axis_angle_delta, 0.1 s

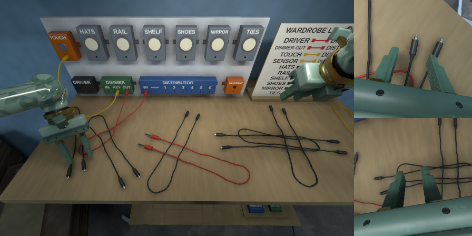R 509 -312 207, 51 1 -86, 0 -100 -1, 26. L 427 307 32, -43 -22 -88, -45 89 -1, 46. Base. Head 0 45. Camera 157 0 471, 71 0 -71, 0 -100 0

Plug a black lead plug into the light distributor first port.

right position: 0.0 0.0 0.0
left position: 0.0 0.0 0.0; gripper: 2.6
